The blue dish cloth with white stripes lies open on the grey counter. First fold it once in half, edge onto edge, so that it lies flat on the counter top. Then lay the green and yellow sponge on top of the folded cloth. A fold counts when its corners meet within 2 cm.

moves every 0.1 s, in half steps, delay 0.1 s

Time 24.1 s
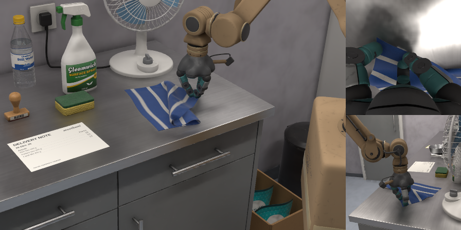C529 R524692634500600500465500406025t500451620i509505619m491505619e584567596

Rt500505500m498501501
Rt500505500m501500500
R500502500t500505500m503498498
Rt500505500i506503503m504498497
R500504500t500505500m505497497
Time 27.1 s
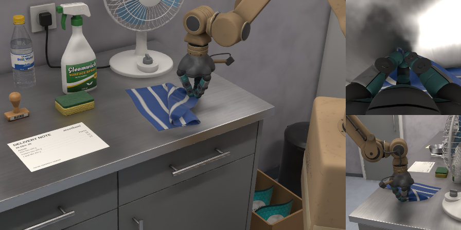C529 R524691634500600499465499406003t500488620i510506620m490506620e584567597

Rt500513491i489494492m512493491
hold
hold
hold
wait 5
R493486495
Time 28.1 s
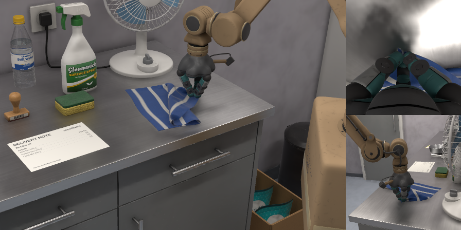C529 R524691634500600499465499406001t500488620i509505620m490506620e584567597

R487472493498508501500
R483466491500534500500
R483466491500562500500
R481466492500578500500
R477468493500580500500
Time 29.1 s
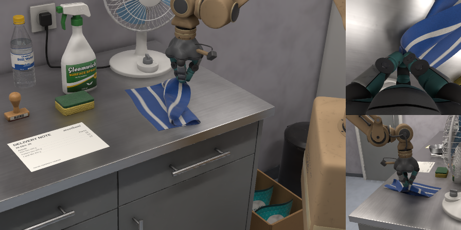C529 R514677631500600500403500475001t500488620i509505620m490506620e587563591

R466480496500580500500
R465486497500580500500
R463492498500580500500
R462500500500580500500
R463506501500580500500
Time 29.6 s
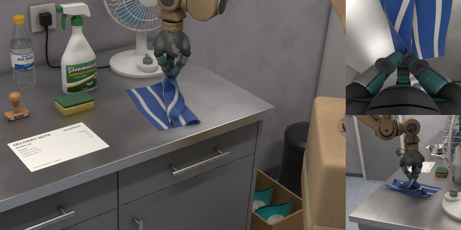C529 R504673630500600500411500546001t500488620i509505620m490506620e584565590

R464512503501580502500
R465516504501576502500
R465520504500550500500
R468518505498520501500
R481512502
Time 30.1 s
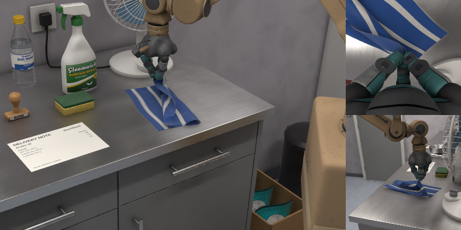C529 R495676631500600500457500590001t500488620i509505619m490506620e577571592

R494504499
hold
hold
hold
hold
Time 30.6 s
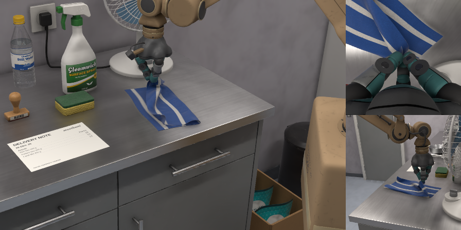C529 R492678631500600500459500591001t500488620i509505619m490506620e575572593

hold
hold
hold
R484510502502500499500
R467522503
R454532503
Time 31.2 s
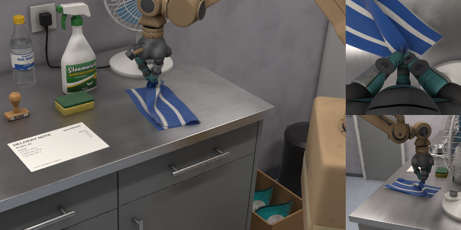C529 R491679632500600500459500591001t500488620i509505619m490506620e574573593

R455536505
R464536503
R476532501
R487520500
hold
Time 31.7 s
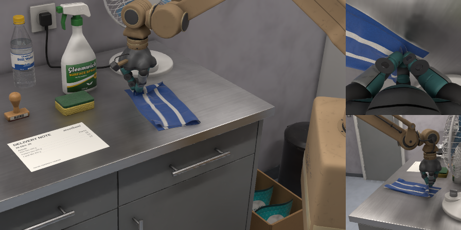C529 R481688632500600500459500591001t500488620i509505619m490506620e566584595

hold
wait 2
Rt500513492
Rt500508495i494497496m507496495
Rt500499499i502501499m499501498
Rt500492500i509505501m493504499
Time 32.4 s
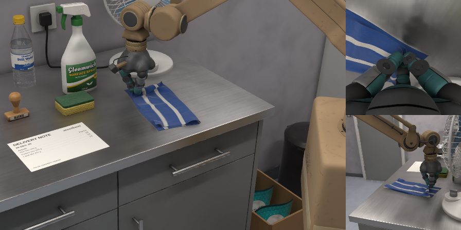C529 R480689632500600500459500591001t500489620i509505620m490506620e565584595

Rt500494499i509505500m491505500
Rt500489501i510506500m491505500
Rt500495500i505503500m495503501
hold
Rt500501499
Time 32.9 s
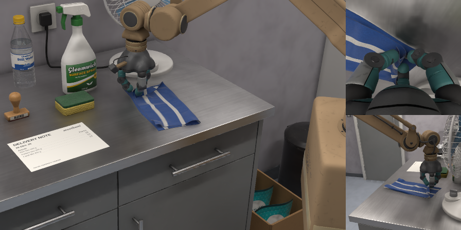C529 R480689632500600500459500591020t500479620i517510619m483510619e565584595

hold
R502496499
R503478498
R505462493500494500500
R512462480501468502500
R518472468500438503500
R522488460501424502500
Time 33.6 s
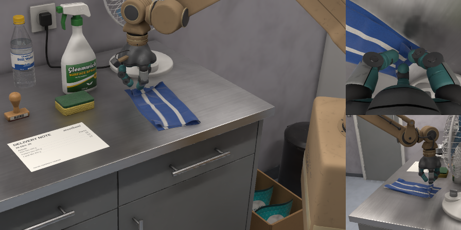C529 R482683631500600500450499587020t500480619i518510619m482510620e568580593

R522502460501422502500
R518520465501424502500
R513534475501434502500
R507542487501460502500
R502538496
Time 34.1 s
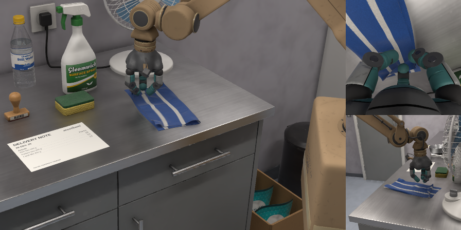C529 R486685621497600501407497537020t500480619i518510619m482510620e570576589

R500522500500498500500
hold
hold
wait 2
Rt500498500i502501500m498501500
R498500501t500494500i505503500m495503500
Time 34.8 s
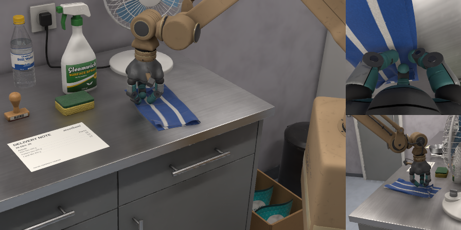C529 R486691621497600501405497531020t500480619i518510619m482510620e568578590

R495502504t500491500i508504500m493504500
R494504505t500489500i510506500m491505500
R494502505t500488500i511506500m489506500
R494502502t500487500i511506500m489507500
R494502502t500484500i511507500m488507500
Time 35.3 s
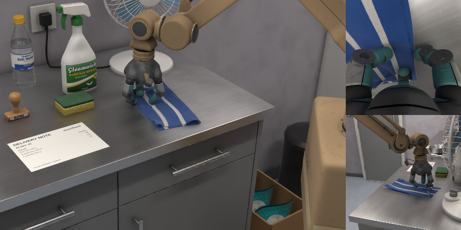C529 R485691622497600501405497531044t500467619i528516619m472516619e567579590

R494500502t500481500i511507501m488507500
R494502505t500479499i512507500m488507500
R494502505t500479498i511507500m489507500
R494502505t500479498i511507500m488507500
R492500503t500481497i511506500m485508500
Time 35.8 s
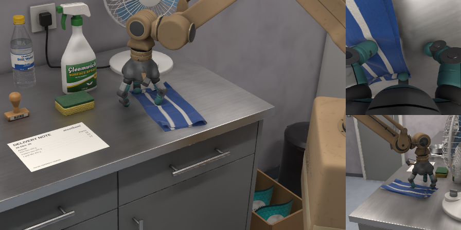C529 R483692623497600501405497531089t500438618i545526619m456525619e566581591

R492500503t500487499i511507500m482510499
R494502502t500497502i511507500m481511498
R495502504t500500503i511506500m481511496
R494500505t500498503i511506500m482510495
R492500503t500495502i510506500m493504500
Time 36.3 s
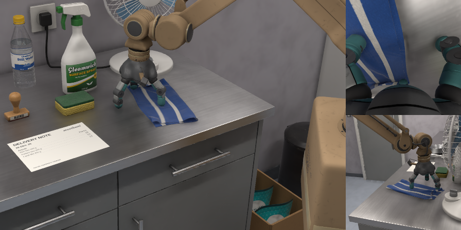C529 R482692624497600501405497531125t500427618i559534620m433539618e566582591

R492502503t500495501m501499502
R492502503t500496500
R494502505m505497502
R495502504
R495502504t500501501
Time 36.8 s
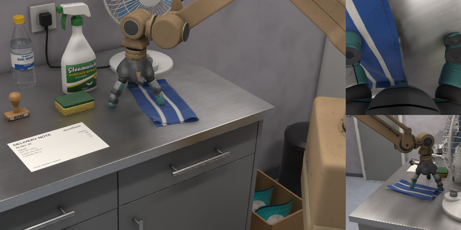C529 R480692625498600501405498531133t500419619i568539620m432539619e564583592

R492500503t500503502
R492500503
R492502503t500504502
R492502503i497499501m504498501
R491502505t500506503i494496503m508496503
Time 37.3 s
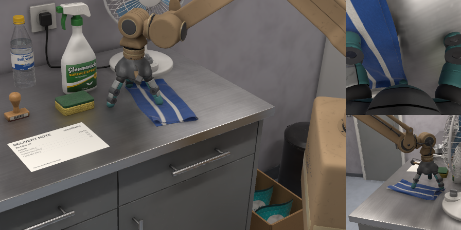C529 R478692625498600501405498531133t500419619i568539620m433539619e564585592

R492502503t500507503i492495503m509495503
R492502503
hold
Ri499499500
Rt500503501m501500500
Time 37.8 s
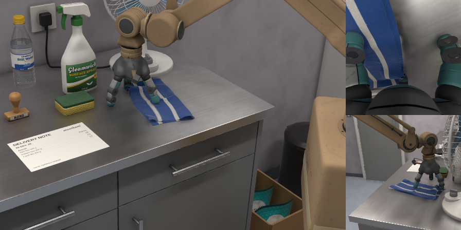C529 R477691626498600501405498531123t500423621i560535623m440535622e563586593

Ri502501499
Rt500502500m499500499
R500500500500500500500i503502499m498501499
R500488500500498503500t500501500
R500472500i503502499
R500456497500514503500m498501500
R497450492498538501500t500498499i505503498m494504499
R492454486498554501500
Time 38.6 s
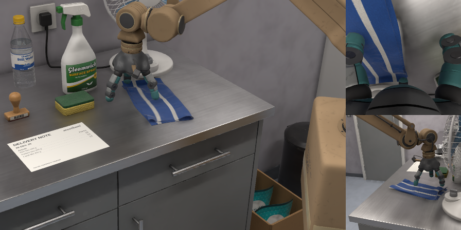C529 R477686626497600501406497534126t500424621i563537621m438536621e565583592

R494472489500538500500t500499499
R499490496500514500500
hold
R500498500500500500500t500501500i500500499
R487496490500512500500t500504500i497498500m503498500
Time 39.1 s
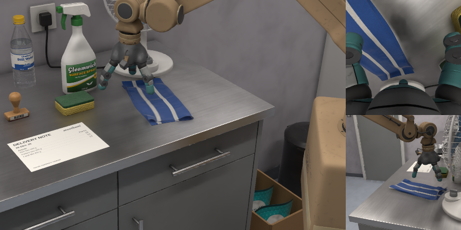C529 R475680624497600501418497557133t500422620i567539620m432539620e567580590

R470494475499528498500t500507500i494496500m507496500
R450492463499544498500t500510500i491495500m509495500
R434490458499554498500t500511500i490494500m509495500
R425490462499560498500t500511500i491495500m509495500
R420494469497562500500t500509500i492495500m509495500
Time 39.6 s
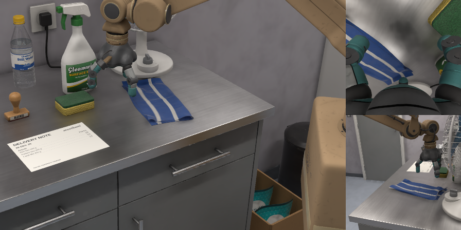C529 R466678618499600501437499578114t500433620i558534620m441534620e562585588

R417498478498562501500t500502500i497498500m503498500
R416502487500560500500i501500500m499501500
R429504494500546500500t500502500i499499500m500500499
R448504498500530500500t500500499i500500499m499500500
R472500499t500504500i495497500m505497500
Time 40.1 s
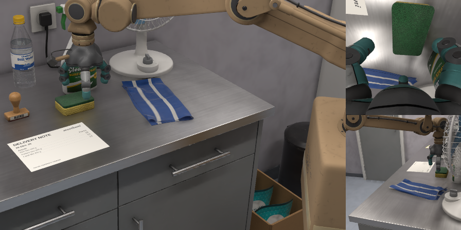C529 R445678613501600500485500599102t500439620i553531620m447531620e549609586

R490500500501504502500t500501500i499499500m501499500
Rt500501500i499499500
Rt500505500i494497500m504497500
Rt500501500i499500500m501499500
R499512498
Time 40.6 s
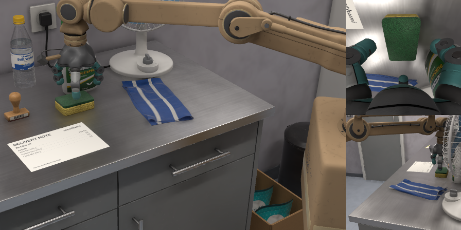C529 R441678613500600500492500600093t500443620i549528620m450529620e547618586

R499526496498498501500i502501500
R498538494498496501500
R499540496
R500538497
R500530500
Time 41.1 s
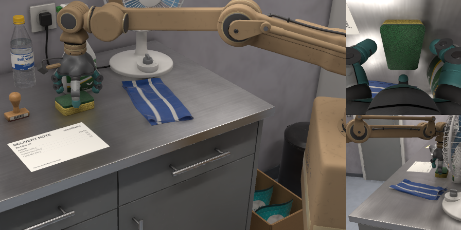C529 R440685612499600500490500599094t500443620i550529620m450529620e546621586

R501518502
hold
hold
hold
hold
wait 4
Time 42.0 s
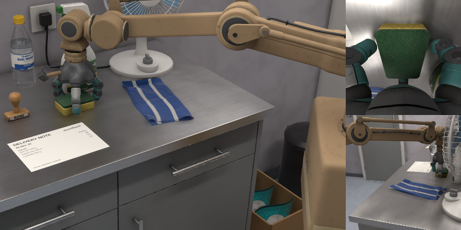C529 R440690612500600500490500599094t500443620i550529620m450529620e546623586

Rt500503500i498499500m502499500
Rt500506500i495497500m505497500
Rt500509500i492495500m508496500
Rt500511500i490494500m510494500
Rt500512500i490494500m510494500
Rt500512500i490494500m510494500
Ri491495500m509495500
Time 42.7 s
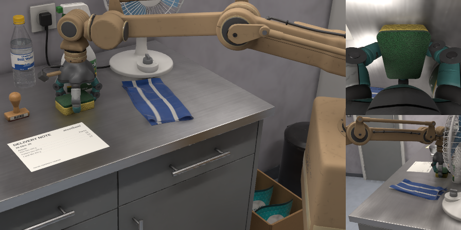C529 R440690612500600500490500599071t500455620i540523620m460523620e546623586

Rt500504498i495497498m506497498
Rt500507498i490494497m510494497
Rt500509497i488493496m512493496
hold
Ri491495497
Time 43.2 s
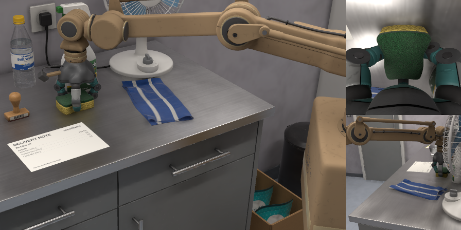C529 R440690612500600500490500599055t500463619i533519619m468519619e546623586

Rt500507498i492495497
Rm507496497
Rm507496497
R502496499
R503480500i493496497m507496497
R507458499
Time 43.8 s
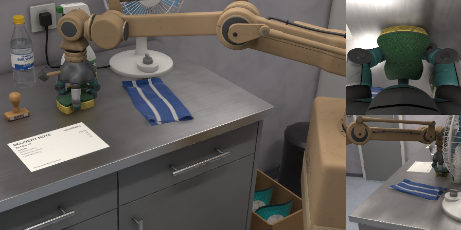C529 R441688612500600500490500599050t500465619i532518619m469518619e546621586

R524440502502494499500
R548430503502486499500
R575446505500462500500
R592470507499434498500
R599488509499418498500
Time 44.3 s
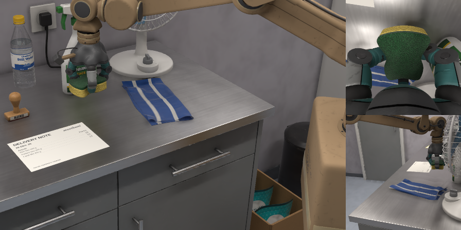C529 R452676612500600500470500596050t500465619i531518619m470517618e553600586

R600496508499416498500
R601498510499416498500
R600498508500414500500
R597504508500414500500
R597512508500416497500
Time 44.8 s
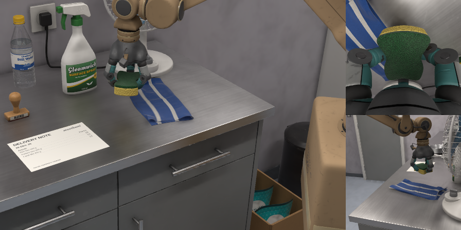C529 R479675614499600500412499548050t500465619i531518619m470517618e568576585

R580534508500440497500
R559560507499468498500
R534564504
R516552500
R504528499
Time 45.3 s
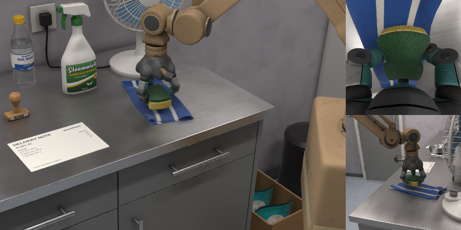C529 R495686616500600500401500513050t500465619i531518619m470517618e574571587

R500510500
hold
hold
R500486497
R502476493503500500500
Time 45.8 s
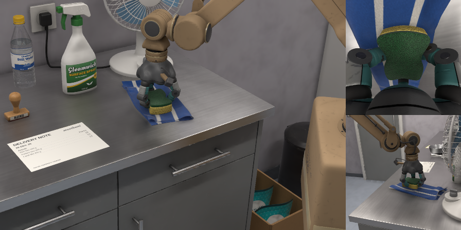C529 R495689615500600500401500513050t500465619i531518619m470517618e572573588

R509480483
R510496474
R507514479
R503522490
R502516499
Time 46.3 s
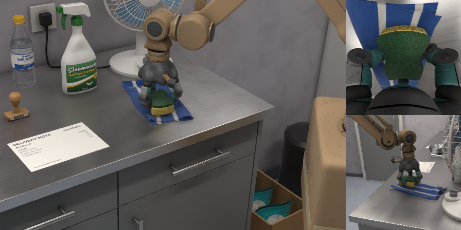C529 R497688611500600501401500513050t500465619i531518619m470517618e574570585

hold
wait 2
Rt500503499i495497498m504498498
Rt500495500i503501500m496502500
Rt500486501i511507501m488507501
Rt500484501i514508501m486508501
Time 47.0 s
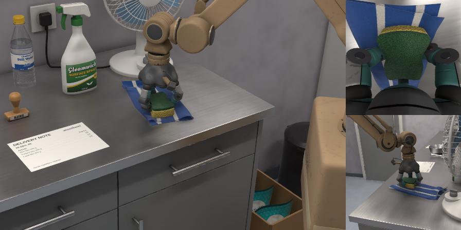C529 R497689611500600501401500513057t500461619i534520619m467519619e573571585

Rt500486500i512507500m487507500
Rt500491500i509505500m490506500
Rt500497500i503502500m496502500
hold
Rt500502500i499499500m501499500
hold
Rt500501500
hold
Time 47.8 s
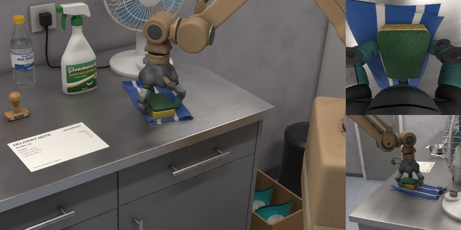C529 R497689611500600501401500513086t500447620i546527620m454527620e573571585

hold
R502474499
R503446498497498500500
R508420491
R516408482
R531408465
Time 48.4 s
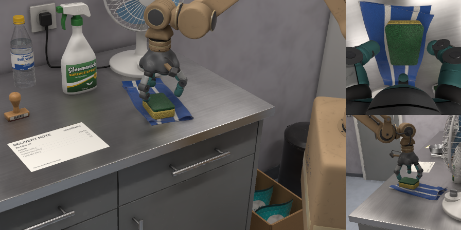C529 R498677610500600499401500512086t500447620i546527620m454527620e578566584

R544414453
R551426445
R549438446
R541454455
R528468468
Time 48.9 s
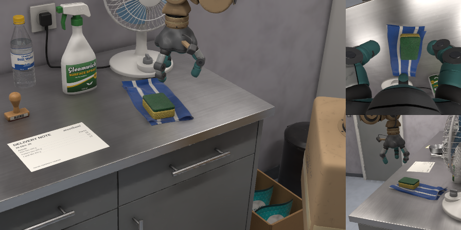C529 R509657597500600500401500512086t500447620i546527620m454527620e597554575

R515484483
hold
hold
hold
hold
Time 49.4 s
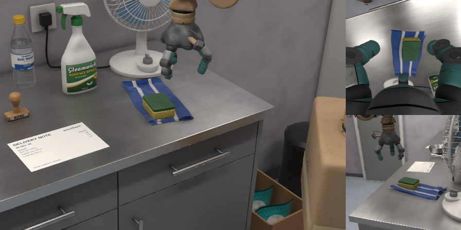C529 R512654594500600500401500512086t500447620i546527620m454527620e603551573

hold
hold
hold
hold
hold
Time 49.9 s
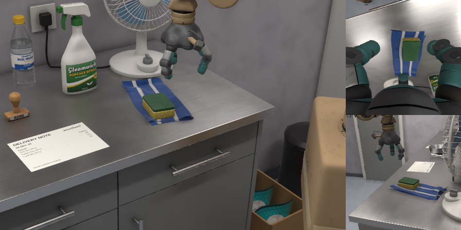C529 R512654594500600500401500512086t500447620i546527620m454527620e603551573

hold
hold
hold
hold
hold
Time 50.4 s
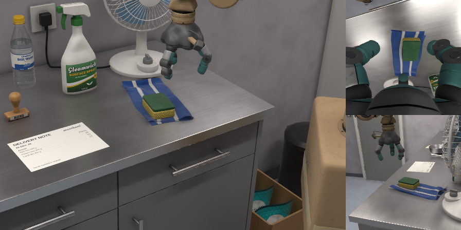C529 R512654594500600500401500512086t500447620i546527620m454527620e603551573

done
